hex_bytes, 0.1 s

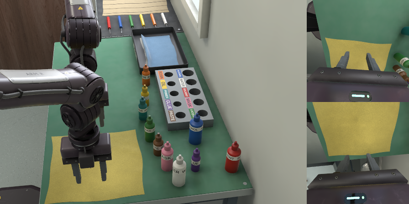R -157 740 645, 1 100 0, 99 -1 12, 50. L -182 740 847, -1 100 0, 99 1 12, 50. Base. Camera 1610, 0 62 79, 100 1 0

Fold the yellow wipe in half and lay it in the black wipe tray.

8068008648008008008B78058018568008008008B6800800800
